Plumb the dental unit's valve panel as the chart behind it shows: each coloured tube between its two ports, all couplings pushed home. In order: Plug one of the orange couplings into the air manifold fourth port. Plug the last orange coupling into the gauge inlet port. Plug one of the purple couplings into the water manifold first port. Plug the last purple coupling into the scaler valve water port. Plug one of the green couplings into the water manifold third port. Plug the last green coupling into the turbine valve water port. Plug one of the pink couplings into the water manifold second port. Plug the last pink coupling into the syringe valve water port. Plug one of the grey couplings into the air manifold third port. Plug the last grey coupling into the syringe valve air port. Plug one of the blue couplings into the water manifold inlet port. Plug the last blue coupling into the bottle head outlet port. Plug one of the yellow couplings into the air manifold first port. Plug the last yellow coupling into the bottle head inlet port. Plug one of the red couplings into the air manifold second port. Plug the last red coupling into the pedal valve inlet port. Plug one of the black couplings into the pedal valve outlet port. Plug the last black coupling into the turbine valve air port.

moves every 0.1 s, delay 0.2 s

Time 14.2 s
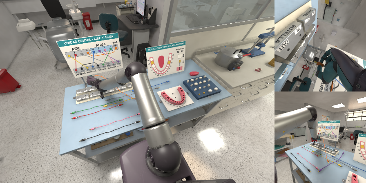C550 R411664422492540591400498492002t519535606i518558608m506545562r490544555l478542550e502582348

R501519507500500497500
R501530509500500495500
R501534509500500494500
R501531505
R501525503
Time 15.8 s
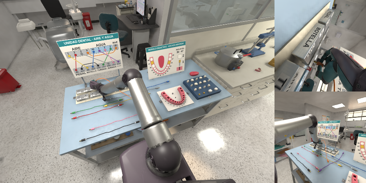C550 R411681426495541591400506492002t519535606i518558608m506545562r490544555l478542550e498595350

hold
Rt501509496i502491494r500499501
Rt501511495i502489493
Rt502512494i503488492
Rt502514493i503486492
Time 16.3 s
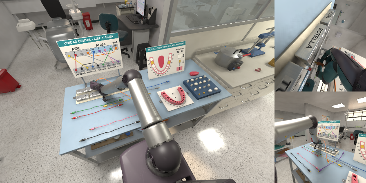C550 R411682426495541591400506492001t518535606i518558607m506545562r490543556l478542550e498596350

R502501499t503521487i504480486m500500501l501500501
R503505499t504526482i505476481
R504509500i506476480
R506512500t505526483i506475480
R506514500
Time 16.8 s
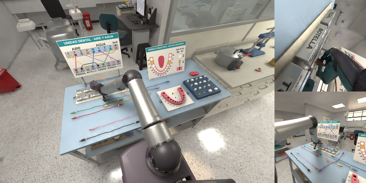C550 R411683426495541591400505492000t517537605i519558607m506545563r490543556l478542551e498597351

R506514500
R506515500
R506514498
hold
R505510496
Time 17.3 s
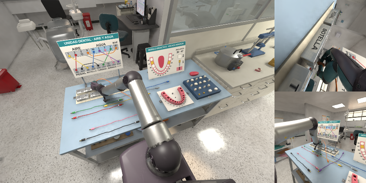C550 R412686427495541591400505492000t517538604i518559607m506545563r490543556l478542551e498599352

R504507497
R502503498
R501501498
hold
R502501498
Rt504524482
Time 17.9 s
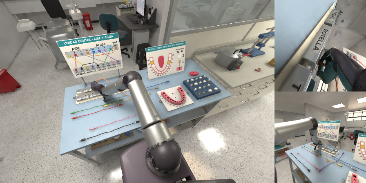C550 R412685426495541591400505492000t517538605i518559607m506545563r490543556l478542551e498598351

hold
hold
R501499499500500500500
hold
hold
R501499499
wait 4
Rt503518488i505480487
Rt500506497i501493497
Rt500499500i500501500
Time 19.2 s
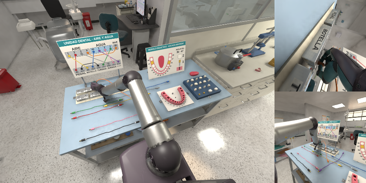C550 R412685426495541591400505492000t517538605i518559607m506545563r490543556l478542551e498598351

Rt500497501i500503500
Rt500495501i499505500
Rt500493502i499505500m500499505r500498504l500498504
Rt500494501m500498507r500499504l500499503
Rt501497500i500501500m500498508r500497504l500498506
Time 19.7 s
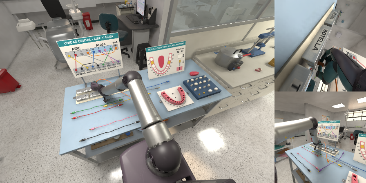C550 R412685426495541591400505492006t517533606i518563608m506545563r490543556l478542551e498598351

R501498498m500500506r500499505
R502496492r500499505l501499504
R503491485
R506483475m500500501
R510474468498499498500r500500501l500500501
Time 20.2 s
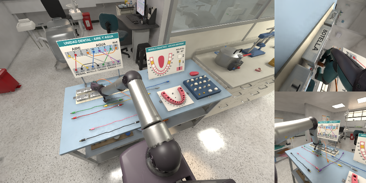C550 R412685425495541591400505492011t518528606i517566608m506544573r490540564l478539558e498598351

R520466463492495494500m500500501
R532462462485491488500
R545465466478486483500
R553471470472483479500t500499500i500501500
R560479476469481476500
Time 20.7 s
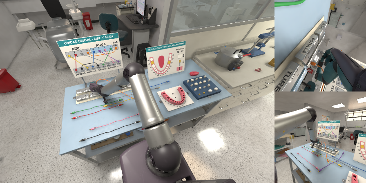C550 R418674411492550586402512485011t518528606i518566608m506544574r490540566l479539560e505574345

R563484480468480475500e542478494
R565488482468480475500e531490498
R566491483467480476500e519500502
R566494484467480476500
R567497485467480476500
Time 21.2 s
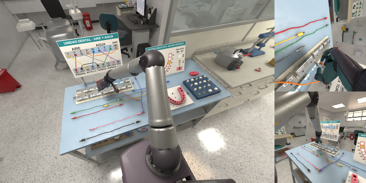C550 R439668402494580560415528455012t518528606i518567608m506544574r490540566l479539560e520564342

R567501486467480475500
R567505487468481475500
R565510487469481475500
R561514488470482477500
R555518488472483478500
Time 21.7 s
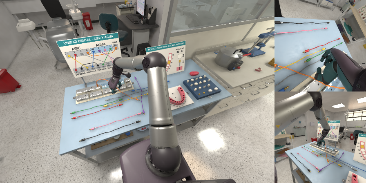C550 R469668393516597516445522419012t518528606i518567608m506544574r490540566l479539560e520574348

R549522490476485481500
R539526491482489485500
R531528493488493490500
R521526495
R513522497497498498500
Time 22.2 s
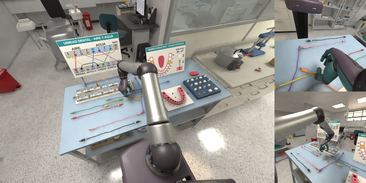C550 R490677388540591489468503405012t518528606i518567608m506544574r490540566l479539560e515591354

R506514498499499499500
R503507499
hold
hold
R501500499t500501500i500498500
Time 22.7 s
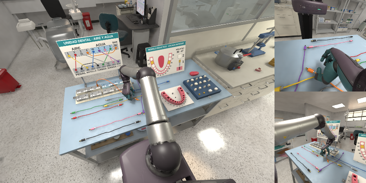C550 R495684387544589486470500405012t518528606i518567608m506544574r490540566l479539560e515596355

R505504500500501500500t500502499i500498499
R510509501500502500500t500505498i501495497m500500498r500500498l500500498
R515515502500503500500t499502499i500498499m499500500r499500500l501500500
R517518503500504501500t500504499i501495499m500500498r500500499l500500498
R516519503500504501500t500500502i500500502m500500501r500500501l500500501
R514518502500504500500t500502500i500498500m501500500l500501500
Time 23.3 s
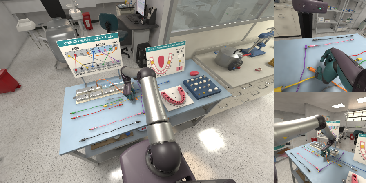C550 R498687388543589486468500405007t517531605i518563606m506544573r490540565l479539559e517598356

R511516501t500499501i499502501m500500502r500500501l500500501
R509515500m500500501
R506512500
R503509500
hold
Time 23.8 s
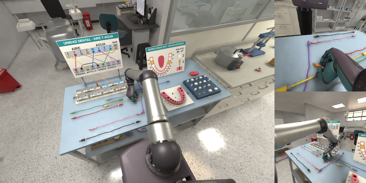C550 R502694388543589484464500407006t518532606i518563608m506543574r490540566l478539559e519603357

hold
hold
Rt500505500i501495500
hold
R501501499
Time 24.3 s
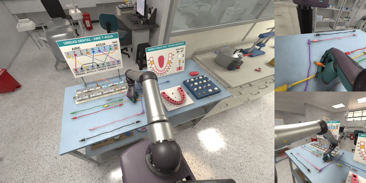C550 R503696389543589484464500407006t518532606i518563607m506543574r490540566l478539559e519604357

Rt500500499i500499499
Rt500504497i501495497m500500498r500501498l501500498
Rt500509495i501491495m500500497r500500497
Rt500510495i501490495m500500497l501501497
Rm500500497r500500497
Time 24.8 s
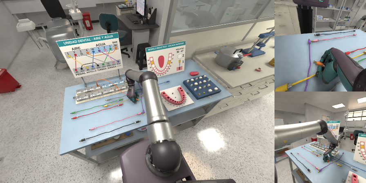C550 R503696389543589484464500407003t518534606i519559607m506543574r490540565l479539559e519604357

Rt501510496i502491496m500500497r500500497l501500498
Rm500500497r500500497l500500498
Rm500500497r500500497l500500498
hold
Ri501490495m500500497r500501497l500501498
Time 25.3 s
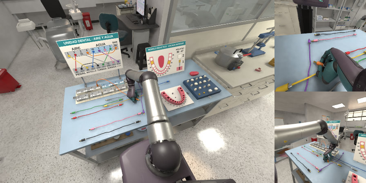C550 R503696389543589484464500407001t518535605i519558607m506544568r490540560l479540555e519604357

hold
Rt501511495i501489495m500500497l500501498
R499494499t502517491i503485491m500501498r499501499
R499486500500500501500i504484491l500501499
R495473503504503502500i503485491m500501499r499501499
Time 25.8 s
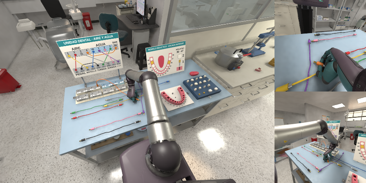C550 R503696389543589484464500407001t518535605i518558607m507544564r490541557l479541552e519604357

R492464508509507505500t501512494i502488494m500501499r500501499l500501499
R487461514517513508500t501507497i502492497
R484464518524519512500r500502499
R481469522530523515500t501509496i502490495
R479472525533525517500t501512494i502488493r500501500
